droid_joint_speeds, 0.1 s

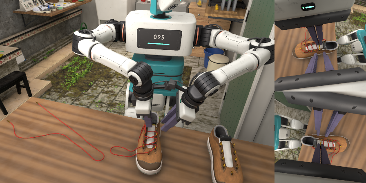R joints 99 10 -100 69 -63 87 -33, 471 -4 130, -24 12 -96, 97 1 -24, 4. L joints 100 31 -104 83 -53 72 138, 472 58 131, -21 -42 -88, -97 -1 24, 24. Torso joints 319. Base. Camera 1118 31 695, -83 -11 -54, -14 99 1

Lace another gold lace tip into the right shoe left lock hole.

[0.03, -0.13, -0.07, -0.04, -0.05, 0.09, 0.08, 1.00, -0.06, 0.21, 0.04, 0.20, 0.01, -0.19, -0.03, 0.81, 0.000, 0.000, 0.000, 0.00]
